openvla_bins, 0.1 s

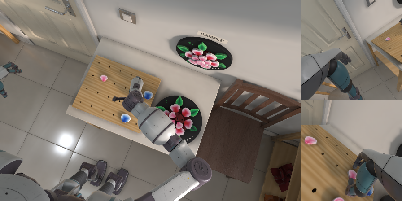R -85 -58 1438, 0 22 97, 22 -95 22, 23, tips 24 28 134, 25 88 135, 9 54 93. L -706 -92 1227, 0 22 98, -36 91 -21, 119, tips 22 14 152, 30 -130 154, 6 -130 154. Base. Camera 1412, 0 -23 -97

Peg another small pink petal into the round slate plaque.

128 128 128 128 128 128 38 128 130 128 128 126 128 128 128 128 128 128 128 128 128 128 255 128 128 128 128 128 128 128 128 128 128 128 128
